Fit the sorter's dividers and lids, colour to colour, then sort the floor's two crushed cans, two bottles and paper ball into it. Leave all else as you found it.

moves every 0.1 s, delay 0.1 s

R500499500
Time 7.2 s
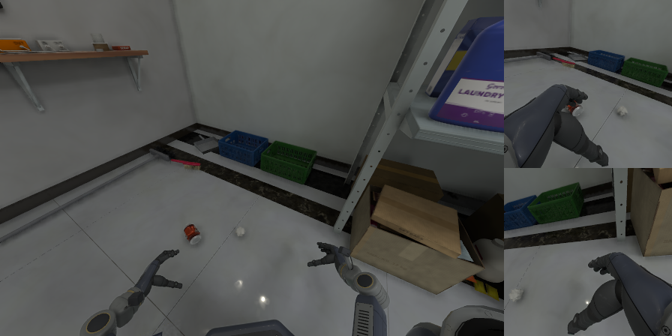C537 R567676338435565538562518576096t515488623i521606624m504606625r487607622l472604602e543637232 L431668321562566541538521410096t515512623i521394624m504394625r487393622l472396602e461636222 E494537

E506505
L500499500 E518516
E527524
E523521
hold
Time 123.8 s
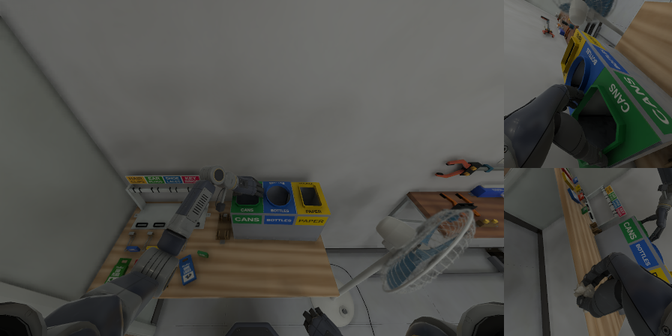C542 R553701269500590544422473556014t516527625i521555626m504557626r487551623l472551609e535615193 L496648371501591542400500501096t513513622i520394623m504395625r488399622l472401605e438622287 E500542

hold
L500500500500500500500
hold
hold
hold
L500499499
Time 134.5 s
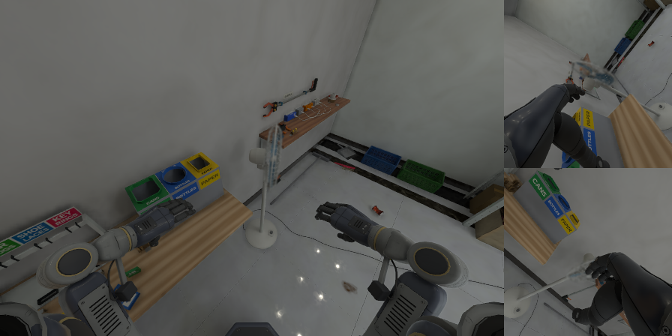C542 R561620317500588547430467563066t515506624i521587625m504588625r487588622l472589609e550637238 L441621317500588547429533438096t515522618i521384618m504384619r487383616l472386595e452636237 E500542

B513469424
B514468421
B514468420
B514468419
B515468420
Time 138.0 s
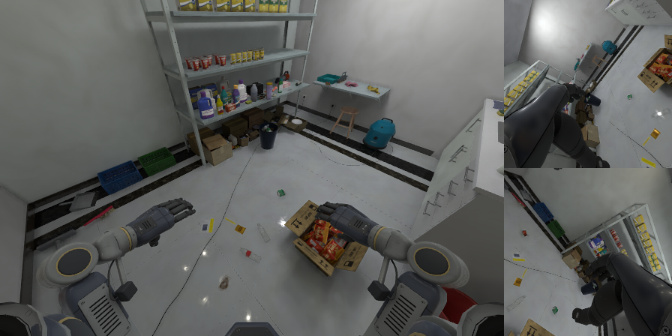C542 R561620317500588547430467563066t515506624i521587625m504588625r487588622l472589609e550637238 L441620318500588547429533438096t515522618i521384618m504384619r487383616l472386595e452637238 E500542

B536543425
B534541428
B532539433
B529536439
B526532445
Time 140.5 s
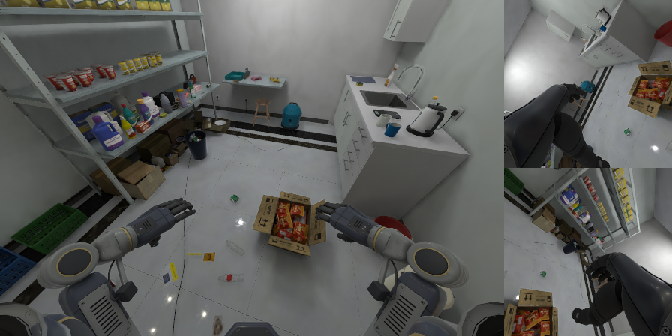C542 R561620317500588547430467563066t515506624i521587625m504588625r487588622l472589609e549637238 L441621317500588547429533438096t515522618i521384618m504384619r487383616l472386595e452637238 E500542

R500517499e500518501 L500517499e499518501
R500520499e500520500 L500519498e500520500
R500522499e499520497 L500522498e502520498
R500525498e498519494 L500525499e504519496
R500522498e499520497 L500523499e502520498
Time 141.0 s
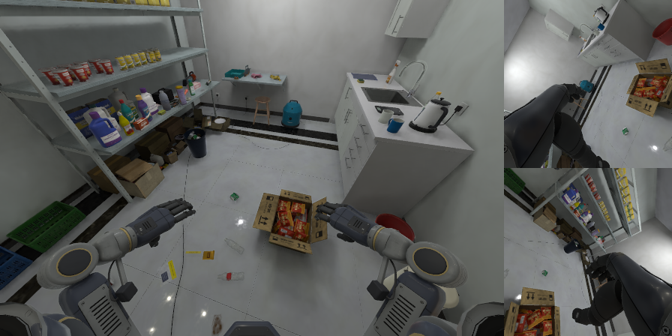C542 R561621317500588547430467563066t515506624i521587625m504588625r487588622l472589609e549637237 L441621317500588547429533438096t515522618i521384618m504384619r487383616l472386595e453636237 E500542

R500520499e500521500 L500520499e500520500
R500519499e500520501 L500519499e499520501
R500519499e500520501 L500519499e500520500
R500519499e500520500 L500519499e500520500
R500520499e500520499 L500520499e500520500
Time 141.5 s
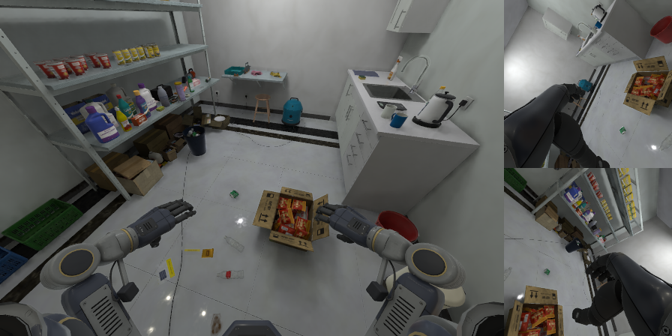C542 R561622317500588547430467563066t515506624i521587625m504588625r487588622l472589609e549636236 L441622317500588547429533438096t515522618i521384618m504384619r487383616l472386595e453636236 E500542

R500519499e500520500 L500519498e499520500
R500520499e500520500 L500519499e500520500
R500519499e500520500 L500519499e500520501
R500518499e500520501 L500519499e499520501
R500520498e500520500 L500520499e500520500
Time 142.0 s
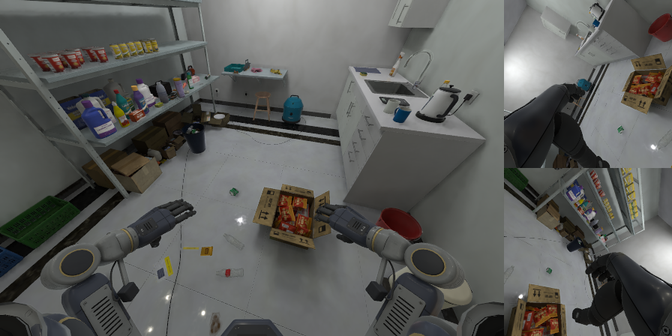C542 R561622317500588547430467563066t515506624i521587625m504588625r487588622l472589609e549636236 L440622317500588547429533438096t515522618i521384618m504384619r487383616l472386595e453636236 E500542

R500520498e500520500 L500520499e500520500
R500519499e500520501 L500519498e499520500
R500518499e501520502 L500518499e499520501
R500520499e500520499 L500520499e500520500
R500520499e500520499 L500520499e500520500
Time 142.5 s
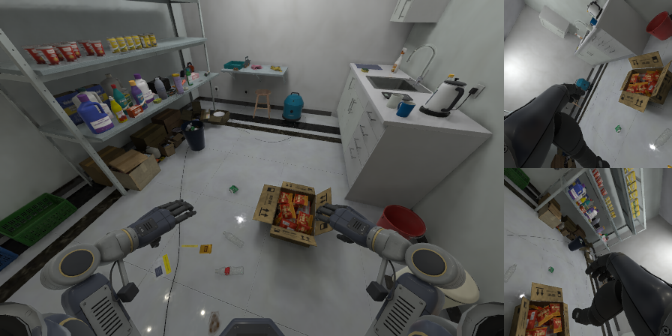C542 R561622317500588547430467563066t515506624i521587625m504588625r487588622l472589609e549636236 L441622318500588547429533438096t515522618i521384618m504384619r487383616l472386595e453636236 E500542

R500519499e500520501 L501519499e500520501
R500519499e500520501 L499518499e499520501
R500520499e500520499 L499520499e500520500
R500520499e500520500 L500520499e500520500
R500518499e500520502 L500519499e499520501
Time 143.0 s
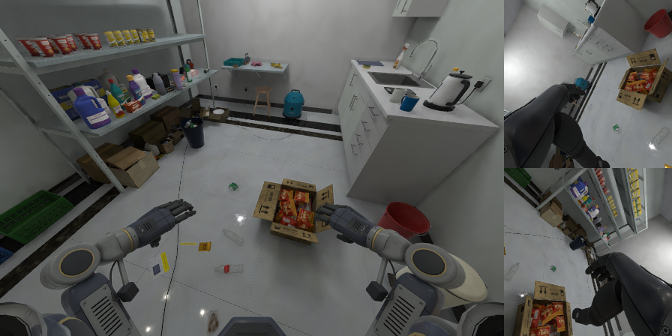C542 R561622317500588547430467563066t515506624i521587625m504588625r487588622l472589609e549636236 L441622318500588547429533438096t515522618i521384618m504384619r487383616l472386595e453636236 E500542

R500519499e500520501 L501519499e500520500
R500520499e500520499 L500520498e501520499
R500520499e500520499 L500520498e500520499
R500520499e500520500 L500520499e500520500
R500519499e500520500 L500519500e499520501
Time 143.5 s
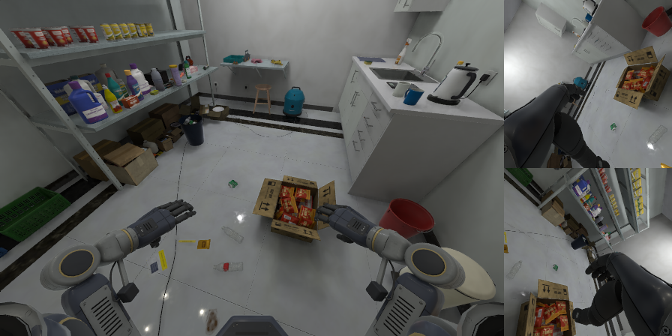C542 R561622317500588547430467563066t515506624i521587625m504588625r487588622l472589609e549636236 L441622317500588547429533438096t515522618i521384618m504384619r487383616l472386595e453636236 E500542

R500519499e500520501 L500518499e499520501
R500519499e500520501 L500519499e500520501
R500519499e500520500 L500519499e500520501
R500519499e500520500 L500520499e500520500
R500519499e500520500 L500519499e499520500
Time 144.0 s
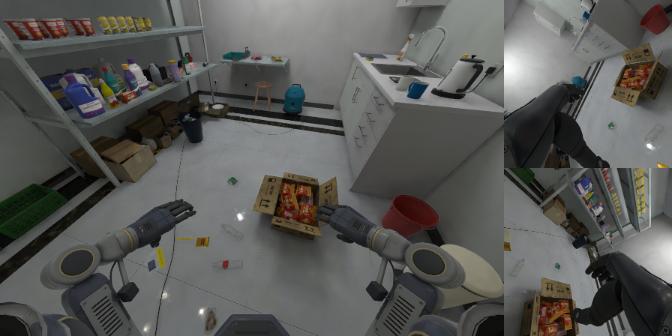C542 R561622317500588547430467563066t515506624i521587625m504588625r487588622l472589609e549638236 L441622317500588547429533438096t515522618i521384618m504384619r487383616l472386595e453637237 E500542

R500519499e500520501 L500519499e499520500
R500518499e501520501 L500518499e499520501
R500516499e501520503 L500516499e498520502
R499513499e502520506 L500513499e495520504
R501510499e502515505 L500511499e497515503
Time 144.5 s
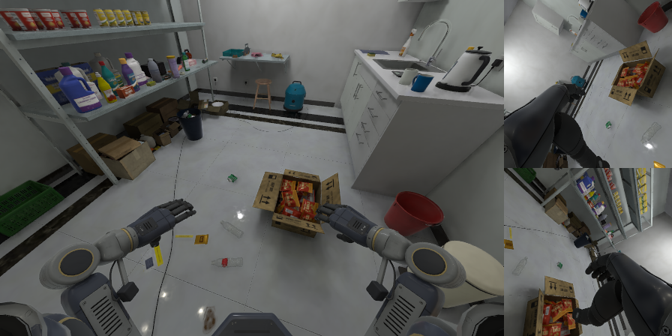C542 R561621317500588547429467563066t515506624i521587625m504588625r487588622l472589609e549637237 L441621318500588547429533438096t515522618i521384618m504384619r487383616l472386595e453636237 E500542

R500507499e501509501 L500507499e499509501
R500504499e500503499 L499503499e500503500
hold
L500501499
hold
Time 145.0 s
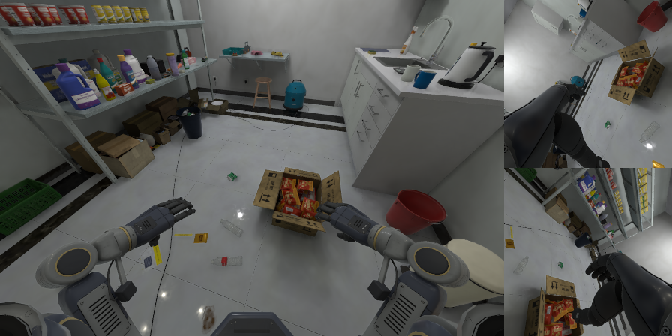C542 R561620317500588547430467563066t515506624i521587625m504588625r487588622l472589609e550637238 L441620317500588547429533438096t515522618i521384618m504384619r487383616l472386595e452637238 E500542

hold
hold
R500501499
R500503499e500503500 L500503499e500503500
R500506499e500507501 L500507499e500507500
R500510499e500511501 L500510500e499511501
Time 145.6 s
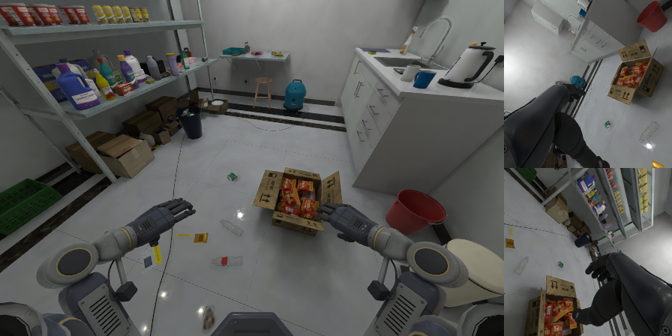C542 R561620317500588547430467563066t515506624i521587625m504588625r487588622l472589609e549637238 L441621317500588547429533438096t515522618i521384618m504384619r487383616l472386595e452637238 E500542

R500513499e500514500 L500512500e499514501
R500516499e500517500 L500516499e500517500
R500518499e500519500 L500519499e500519500
R500521499e499520498 L500521499e502520499
R500525499e498520495 L500524499e504520497
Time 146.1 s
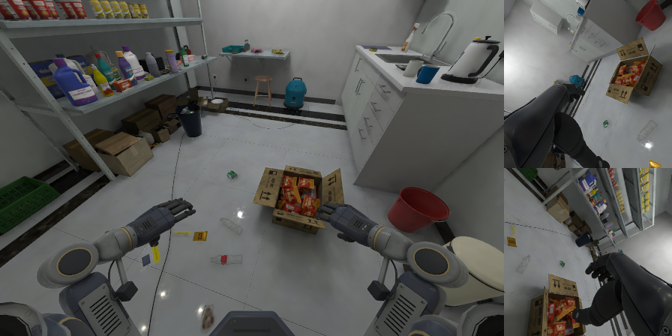C542 R561620317500588547430467563066t515506624i521587625m504588625r487588622l472589609e549637238 L441621318500588547429533438096t515522618i521384618m504384619r487383616l472386595e452637238 E500542

R500525499e498520495 L500525499e504520496
R500522500e500520498 L501523499e502520498
R500519500e501520500 L500520499e500520500
R500519499e500520501 L499518499e499520501
R500519499e500520500 L500519499e499520501
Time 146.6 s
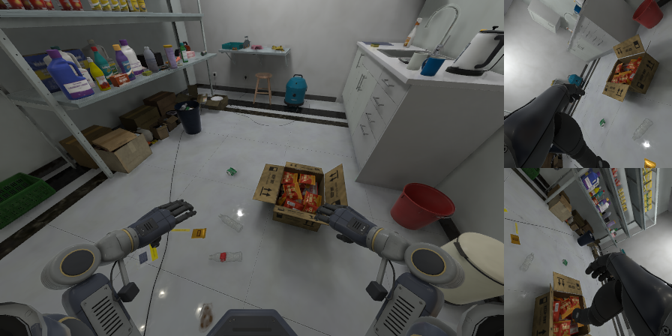C542 R561622317500588547430467563066t515506624i521587625m504588625r487588622l472589609e549636236 L441623317500588547429533438096t515522618i521384618m504384619r487383616l472386595e453636236 E500542

R500520499e500520500 L500520499e500520500
R499519499e500520501 L500519499e499520501
R501519499e500520500 L500519499e499520500
R500519499e500520500 L500519499e499520500
R499520499e500520499 L500520500e501520500
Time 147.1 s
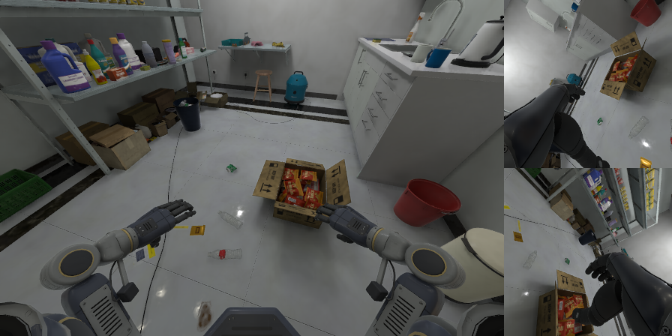C542 R561622317500588547430467563066t515506624i521587625m504588625r487588622l472589609e549636236 L440622317500588547429533438096t515522618i521384618m504384619r487383616l472386595e453636236 E500542

R500520499e500520500 L500520500e500520500
R500519499e500520501 L500519499e499520500
R501518499e501520502 L501518499e499520501
R500520500e500520500 L500520499e501520500
R499521500e500520499 L500520499e501520500
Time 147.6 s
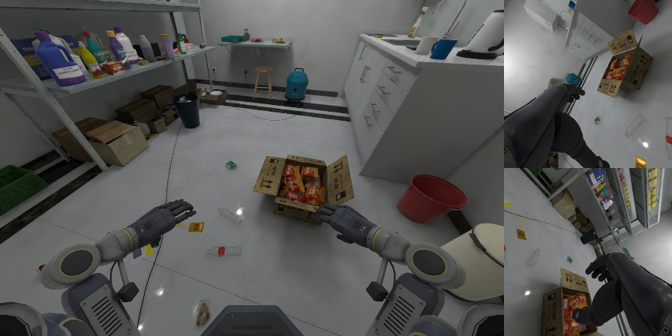C542 R561621317500588547430467563066t515506624i521587625m504588625r487588622l472589609e549638236 L441622318500588547429533438096t515522618i521384618m504384619r487383616l472386595e453637236 E500542

R500519499e500520500 L500519499e499520501
R500518499e500520501 L500519499e499520501
R500520499e500520500 L500520500e500520500
R500520499e500520500 L500520500e500520500
R500519499e500520501 L500519499e499520501
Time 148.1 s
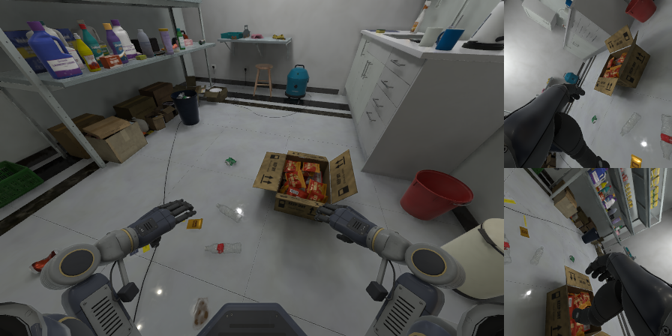C542 R561622317500588547430467563066t515506624i521587625m504588625r487588622l472589609e549636236 L441622317500588547429533438096t515522618i521384618m504384619r487383616l472386595e453636237 E500542

R500520500e500520500 L500519499e500520500
R500519500e501520501 L500519499e499520500
R500519499e500520501 L500520499e500520500
R500520499e500520500 L500520500e500520500
R500520499e500520499 L499520500e500520500
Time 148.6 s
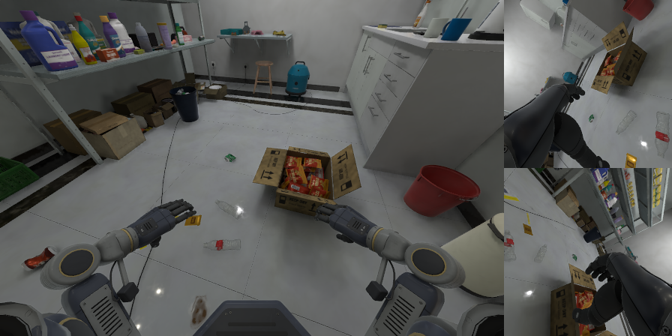C542 R561621317500588547429467563066t515506624i521587625m504588625r487588622l472589609e549636236 L441622317500588547429533438096t515522618i521384618m504384619r487383616l472386595e453636237 E500542

R500519500e500520500 L500519499e500520500
R500519500e500520501 L500519499e500520500
R500520499e500520500 L500519499e500520500
R500519499e500520500 L500519500e500520500
R500518499e501520501 L500519500e500520501
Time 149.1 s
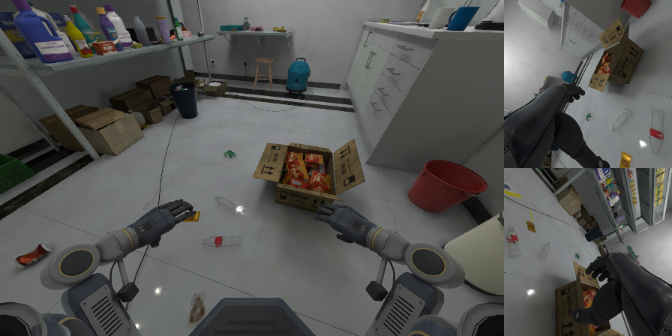C542 R561622317500588547430467563066t515506624i521587625m504588625r487588622l472589609e549636236 L440622317500588547429533438096t515522618i521384618m504384619r487383616l472386595e453636237 E500542

R500520499e500520500 L500520499e500520500
R500520500e500520500 L500520499e500520500
R501519500e500520501 L501519499e500520500
R500517500e501520503 L500517500e498520502
R500514499e502520505 L500514500e495520504
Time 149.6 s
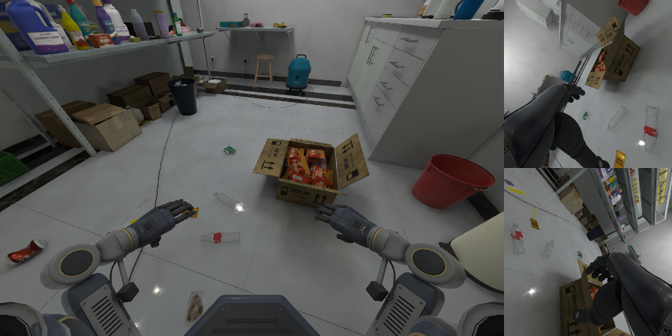C542 R561621317500588547430467563066t515506624i521587625m504588625r487588622l472589609e549638237 L441622317500588547429533438096t515522618i521384618m504384619r487383616l472386595e453637237 E500542

R500511499e502517505 L499511499e495517504
R500508499e501511503 L500508499e498511501
R500504500e500505500 L500504500e500505500
hold
hold
